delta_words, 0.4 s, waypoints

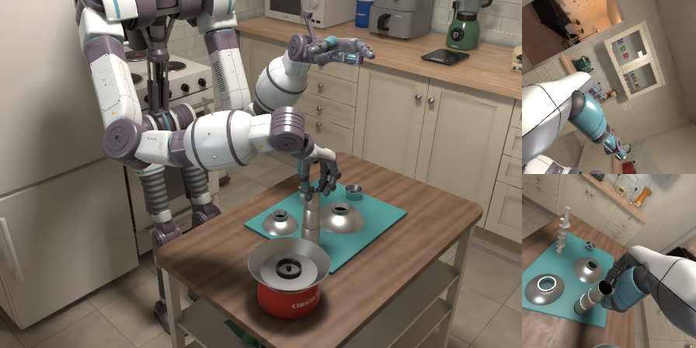R 139 723 1184, 2 100 0, 79 -2 61, 32, tips 20 32 154, 30 87 156, 6 82 155. L 196 368 1244, -20 -17 -97, -98 -3 20, 83, tips 21 14 152, 22 -126 154, 8 -54 93. Base. Camera 929, -1 49 87, 100 1 0

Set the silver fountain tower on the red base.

R left 4 down 1 tipaway 0 open 9t501494500i500505499m500506500 L right 0 tipaway 0 open 1t500500500i500496498m500501501 B500500500
